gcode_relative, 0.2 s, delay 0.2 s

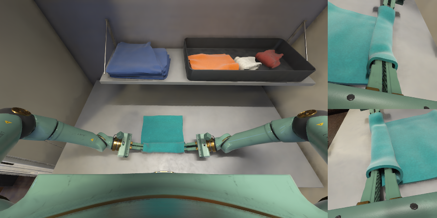R 286 -109 34, 1 91 -41, 100 1 5, 10. L 286 109 38, 0 -92 -40, -100 1 -2, 4. Base. Head 0 56. Camera 104 0 675, 56 0 -83, 0 -100 0

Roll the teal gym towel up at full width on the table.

T1 G91 G1 X-0.5 Y-11.2 Z2.2 A0.0 B-1.6 C0.9 S10.0
T2 G91 G1 X0.0 Y0.0 Z0.0 A0.0 B0.0 C0.0 S0.0
